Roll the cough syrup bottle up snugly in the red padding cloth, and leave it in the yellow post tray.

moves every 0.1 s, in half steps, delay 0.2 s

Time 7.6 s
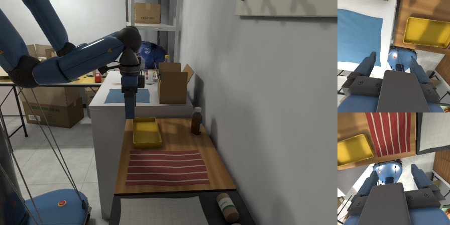C525 R472579422500600500509500400094e396546413 L456583529500600500509500400094e381548519

hold
B502496500
B507487499
B513475498
B519463497
B524454497
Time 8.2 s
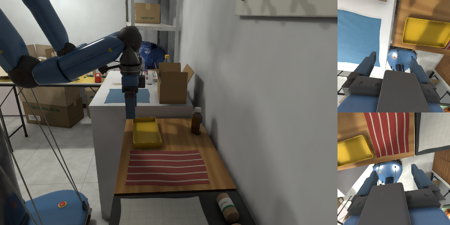C525 R473579420500600499509499400094e397546411 L458583527500600499509499400094e382548517

B527448497
B528446496
B527448496
B525453497
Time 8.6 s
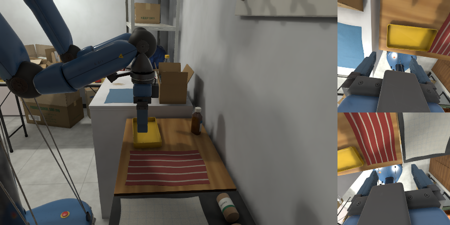C525 R486580398500600500508500400094e409546392 L472583505500600500508500400094e394548499

B520462498
B515472498
B509483499
hold
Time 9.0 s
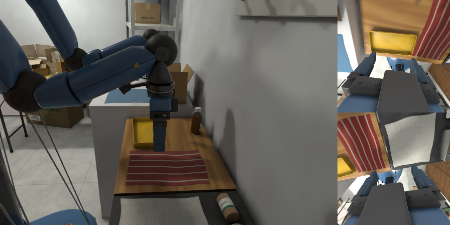C525 R498580377500600500507500400094e421546371 L485583484500600500507500400094e407548478

hold
L505496508500496494500 B500500500
L523494508505490486500
L552492502510482475500
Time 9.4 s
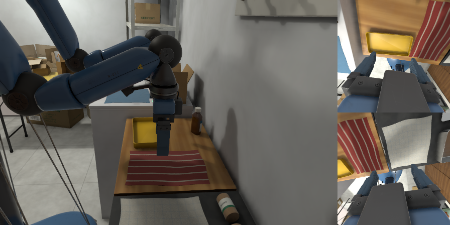C525 R499580375500600500507500400094e423546367 L486583482500600500508500400094e410548474

L574488500513476465500
L582486502515472459500
L584484509518470455500
L583480514516468455500
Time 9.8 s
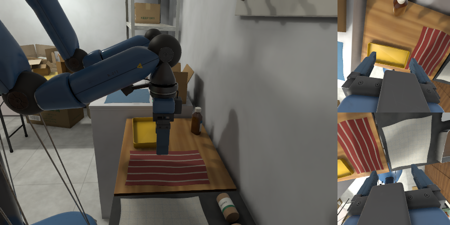C525 R499580375500600500507500400094e423546367 L499581483520597509523504403094e410548473

L581478514516468455500
L577480512516470455500
L574482508515472459500
L556486504512480469500
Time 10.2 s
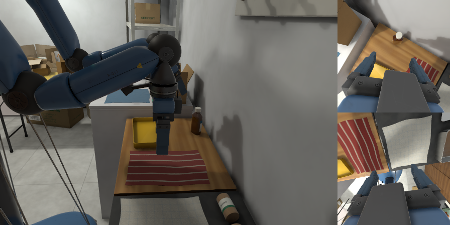C525 R499579375500600500507500400094e424546367 L517577486546584528547504412094e412547470

R500500498 L534490503508488481500
L514496503503494490500
L504498502
hold
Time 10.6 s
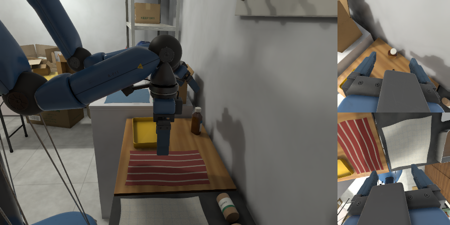C525 R499580375500600500507500400094e424546367 L527575486557572541558500419094e415546468

hold
hold
R500508498e500508500 L500506498e498508500
R500520500e500520500 L500520500e500520500
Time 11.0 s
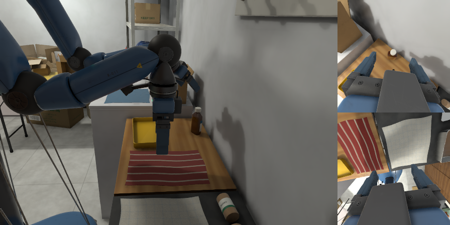C525 R499579375500600500507500400094e424546367 L528575487557571541559499419094e415546468

R500532500e500534500 L498534500e500534500
R500544500e500540500 L500544502e498542500
R500550500e498544500 L500550500e498542500
R500548500e498542500 L500548500e498542500
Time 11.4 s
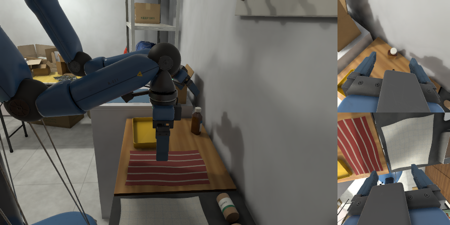C525 R499585375500600500507500400094e423550367 L527580486557571541559499419094e415550468

R500542500e500542500 L500542500e500542500
R500538500e500542500 L500538500e500542500
R500540500e500542500 L498540500e500542500
R500540500e500542500 L498540500e500542500
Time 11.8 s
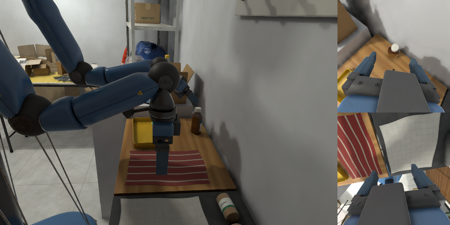C525 R499596375500600500507500400094e423559367 L528591487557571541559499419094e415559468

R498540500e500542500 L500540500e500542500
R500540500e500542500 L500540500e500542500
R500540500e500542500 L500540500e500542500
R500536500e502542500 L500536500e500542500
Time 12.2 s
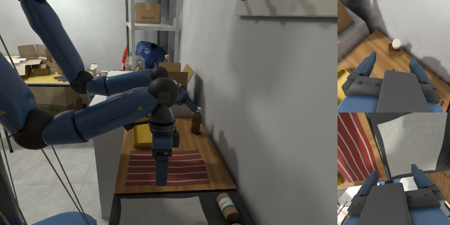C525 R499605375500600500507500400094e423569367 L528600487557571541559499419094e415569468

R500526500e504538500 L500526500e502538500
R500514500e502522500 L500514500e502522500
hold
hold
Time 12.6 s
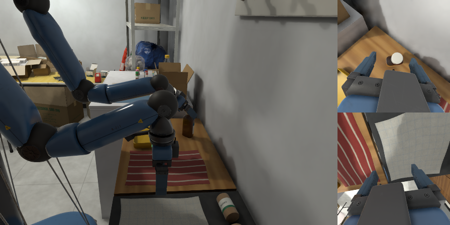C525 R499612375500600500507500400094e424577367 L528607487557571541559499419094e415578468

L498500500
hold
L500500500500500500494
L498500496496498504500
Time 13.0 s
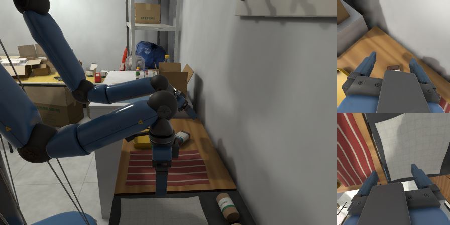C525 R499612375500600500507500400094e424578367 L528607487557571541559499419094e415578468

L495502492489496511500
L489504485480490523500
L486508479469484534500
L484512473461482541500
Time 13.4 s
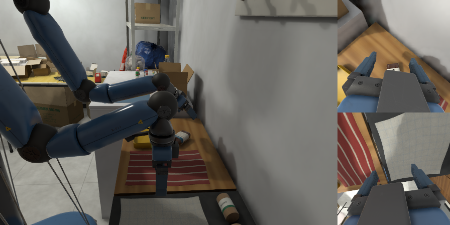C525 R499612375500600500507500400094e424578367 L527607485552576538561498421088e417578468

L480514468459482543500
L480528468461482543500
L482546471463484539500
L484548475470488530500
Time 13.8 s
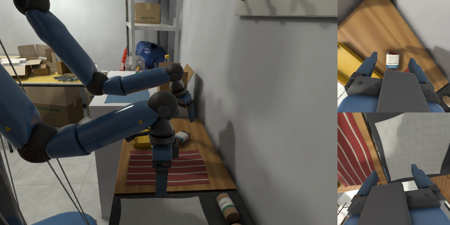C525 R499612375500600500507500400094e424578367 L523610479522596519572497430088e430570469

L489536483480492519500
L495520490491496509500
L498508496
hold
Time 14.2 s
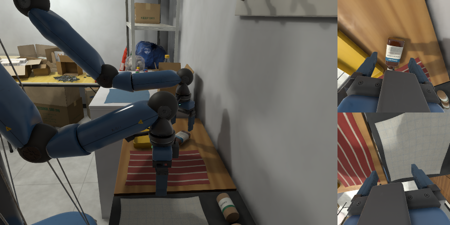C525 R499612375500600500507500400094e424578367 L520620474501600501578500437088e439562472

L498500500500500500500
L500498500500500500492
L500506500
L498516498500498500500
L494528496
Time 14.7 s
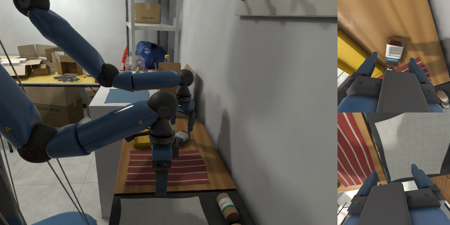C525 R499612375500600500507500400094e424578367 L520620474500600500578500437088e440562472

L496540494500498500500
L496548494500498500500
L498546498
L500540500
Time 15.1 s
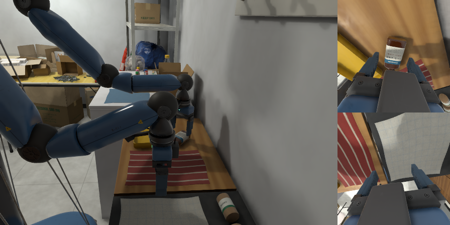C525 R499612375500600500507500400094e424578367 L519626473500600500579500438080e440562472

L500528500
L500516500
hold
L500500500
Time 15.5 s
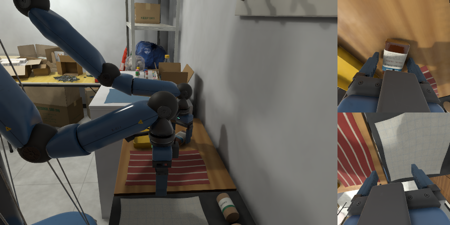C525 R499612375500600500507500400094e424578367 L519635473500600500579500439080e441561471

L500498500500500500466
hold
hold
hold
hold
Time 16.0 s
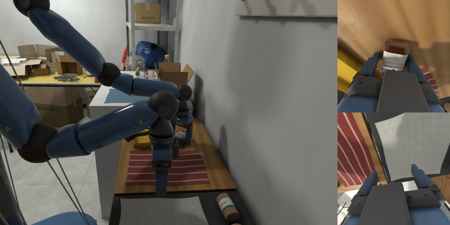C525 R499612375500600500507500400094e424578367 L519636473500600500579500439080e441560471

hold
hold
hold
R491502507500500494460 L500488500
R483506517501500486460 L500474500500498500500
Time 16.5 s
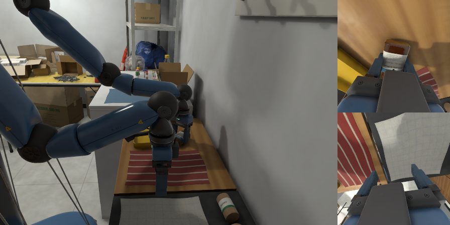C525 R499612375500600500507500400094e424578367 L519636473500600500579500439054e441560471

R468512528502500474460 L498452498500496500500
R455516541503500462460 L495434492500492500500
R442520552504500452460 L482436473500484500500
R437522557504500448466 L472452450500476500500
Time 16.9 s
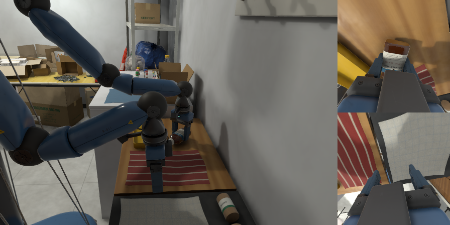C525 R497613377507600500507500400081e415582367 L520632473500600500580501439054e440562471

R441524556504500454500 L463474431500470500500
R452526550505500460500 L460490421500468500500
R462530547504500470500 L458500419500466500500
R468534546504500478500 L460500419500466500500
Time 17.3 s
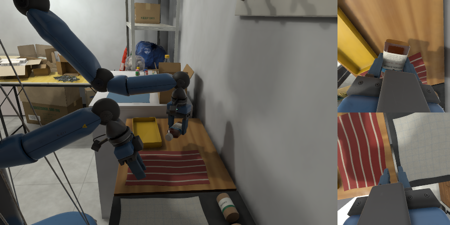C525 R483619390545589502507499400026e384587363 L514620463500600500589500454054e434566467

R472538546501500482500 L458500419498466500500
R477540542501500488500 L458500418498464500500
R483532533501500492500 L458504420500464500500
R490520521 L462510427500468500500
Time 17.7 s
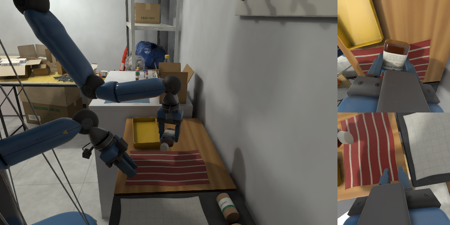C525 R477625399559580504507500400026e373586355 L506620447500600501597500475054e427572460

R495510510502498498500 L474528448498476500500
R498502504 L484544471498484502500
R498500500500500500500 L493542489500490502500
L498530498
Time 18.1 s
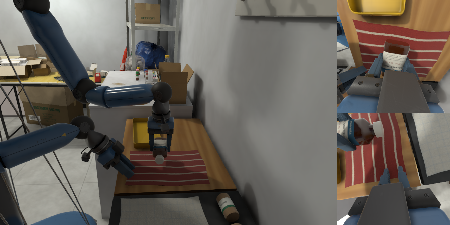C525 R473631406564577505507500400026e373586354 L497624430501600501600499502054e421574455

L500514500
hold
hold
hold
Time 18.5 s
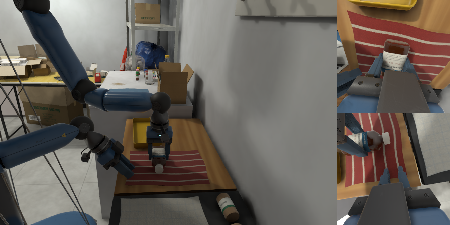C525 R473631406564577505507500400026e373586353 L496631428500600501600500507054e421574455

hold
L500508502
L498518502
L498520500
L498520498500498498521
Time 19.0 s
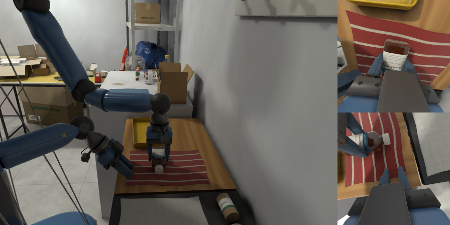C525 R473631406564577505507500400026e373586353 L496632429500600501600500506054e421574455

L498512500
hold
hold
hold
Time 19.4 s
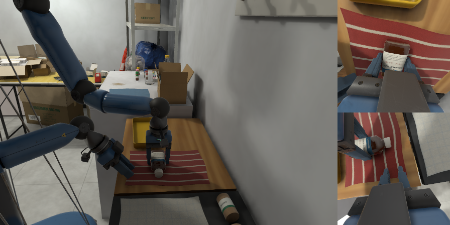C525 R473631406564577505507500400026e373586353 L496636428500600501600500507061e420574455

hold
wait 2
L500486500500504500500
L500470502500508500500
L497452510500520500500
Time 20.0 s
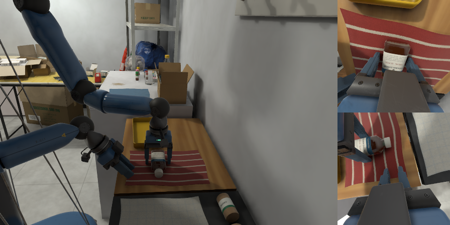C525 R473631406564577505507500400026e373586353 L496636429500600501600500507075e420575455

L493444517504536498460
L488460523506552496460
L484482527508566497460
L484494529510570495500
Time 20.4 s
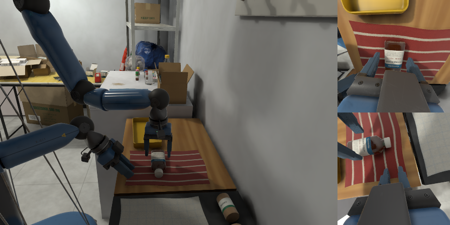C525 R473631406564577505507500400026e373586353 L495628430501600501600499496075e419575456

L484498529510570495466
L484500529511572493500
L482500527511570491500
L474502522513568485500
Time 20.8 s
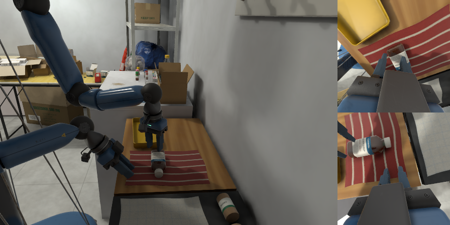C525 R473631406564577505507500400026e373586353 L492624437507600506582498443035e413579458

L465504517516566477500
L449506506517560465500
L440510497518550455500
L437516491516540451500
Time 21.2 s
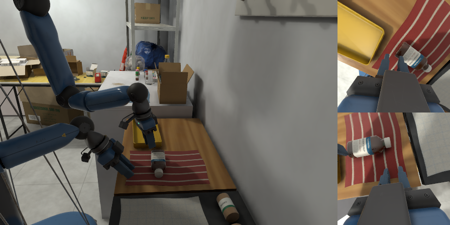C525 R473631406564577505507500400026e373586353 L486624442523597508543498410026e399584463

L443522490512532455500
L463524491507520466500
R502500500 L483524493504510480500
L494516494
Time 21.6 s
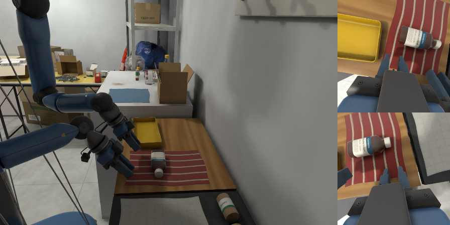C525 R473631406564577505507500400026e373586353 L473628440557582506511500401026e369587474

L500506498
hold
hold
R500506500 L500506500
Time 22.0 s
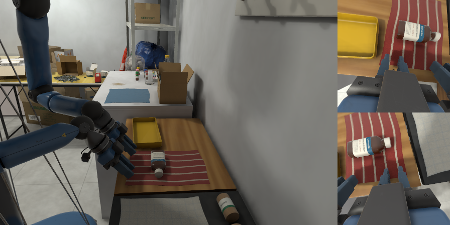C525 R473631406564577505507500400026e373586353 L471631439564577505506501400026e364586478

R504514500 L500514500
R504518502 L500518502
R502518502 L502520502
R502516500 L502518500
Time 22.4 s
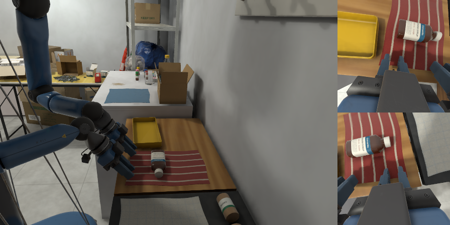C525 R474632406564577505507500400026e373586354 L471633439564577505507501400026e365586478

R500514500500500500493 L500514500500500500493
L498516500
R500514500500500502490 L498516498500500502490
R500514500500500502490 L498516498500500504490
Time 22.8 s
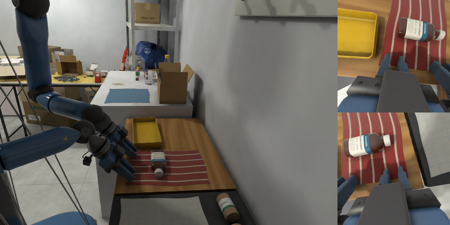C525 R474635406565576505507500400026e374586354 L471635440565576505507501400026e365586478

R500514500 L500516498500500504490
R500514498498500504497 L500516500502500504492
R500514500498500504495 L500516500500500504492
L500516498500500504492
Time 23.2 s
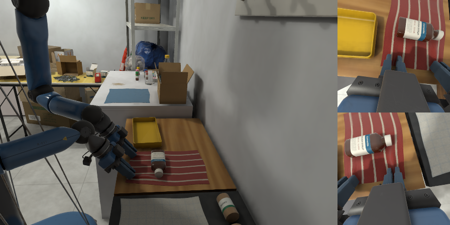C525 R474635407566575505507501400009e374586354 L471635439565575504507500400016e365586478

R500514500
R500514500
hold
L500516502500500504495
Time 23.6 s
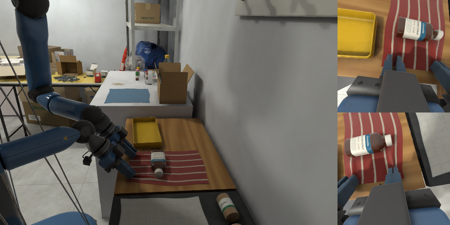C525 R474635407565575505507500400002e374586354 L471635438565575504507500400007e365586478

hold
hold
hold
R502504498499500508500 L504506504501498508500
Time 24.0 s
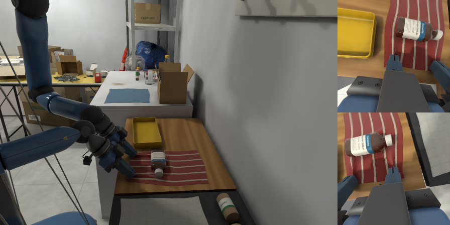C525 R474635407565576505507500400002e374586354 L471635438565576504507500400002e365586478

R506490496499500514500 L508494505501498514500
R516470497498500522500 L516472505498500520500
R522454498498500528500 L524454506498500526500
R528454498498502532500 L530454506500500532500
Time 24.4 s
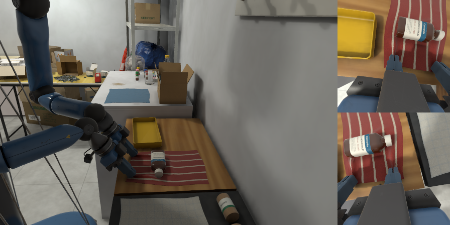C525 R475633407560580504507500400002e375586355 L472634439560580504507500400002e367586476

R534458501495502534500 L538458507499500534500
R542466501495500536500 L542466505499500536500
R546474500497500536500 L546474506499500538500
R548484500497500536500 L550482506499500538500
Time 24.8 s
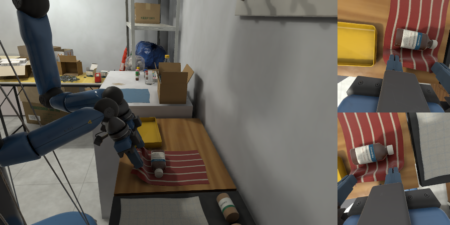C525 R482623407540592503507501400002e388587365 L479624439540591502507500400002e381587469

R550494502495500538500 L550490506499498536500
R550502502495500538500 L548500506499498536500
R548510502495500536500 L548510508497500536500
R546520502495500534500 L548520508497500534500
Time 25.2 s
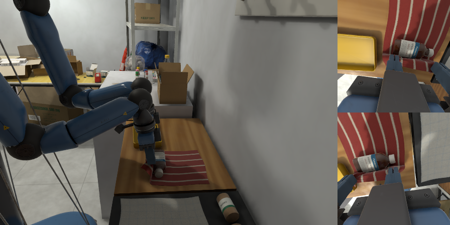C525 R492621408513599502507501400002e411582375 L490621440514599501507500400002e405582462

R542524499496500532500 L544526505500500532500
R532522499496500524500 L532522504500500526500
R520518498499500516500 L520516504501500516500
R508510499499500508500 L508508505501500508500
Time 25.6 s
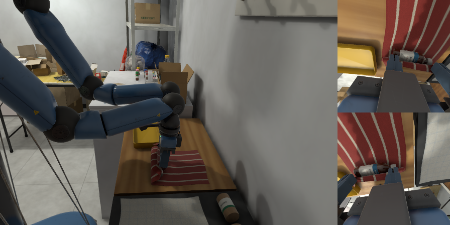C525 R502625409488599499507500400002e432572381 L500625441488599499507500400002e427571459

hold
R498500498
hold
R500502496498500500500 L502502502
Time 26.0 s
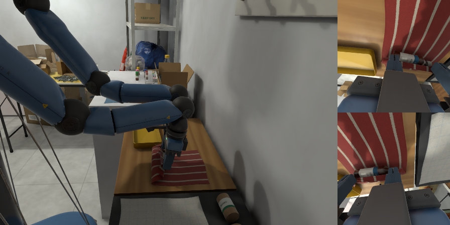C525 R504626409482598500507501400002e439567382 L502626441483598499507500400002e434566458

R502502496498500500507 L502502502502500500510
R502504496 L502502502502500500507
R504504498 L504502504
R506504498 L506504504
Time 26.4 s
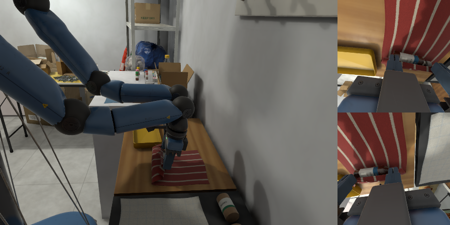C525 R504626409482598500507501400002e439567382 L502627441482598499507500400002e434566458

R508502501 L508504501
R510504501 L510502499500500498500
R514502501500500496500 L514502499500500496500
R530502502501500490500 L530502502501500490500
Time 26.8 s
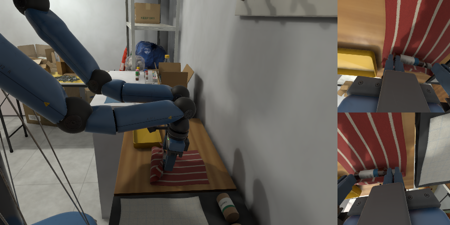C525 R506627409483598499507500400008e440565382 L503627441483598499507501400008e435565458

R546500502501500482518 L546500504501500482518
R564498503502500472500 L564498505502500472500
R576498504503500462500 L576496508503500462500
R584496505503500456500 L584496509503500456500
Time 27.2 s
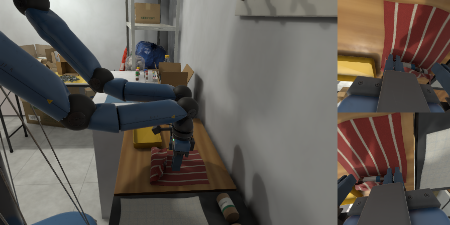C525 R514627409492600500507500400008e443563383 L511628442493600500507500400008e437563458

R586500505504500454500 L586502509504502454500
R584510507503500456500 L584510509503502456500
R576520506503500460500 L576518506503500460500
R558520505502500470500 L558518505502500470500
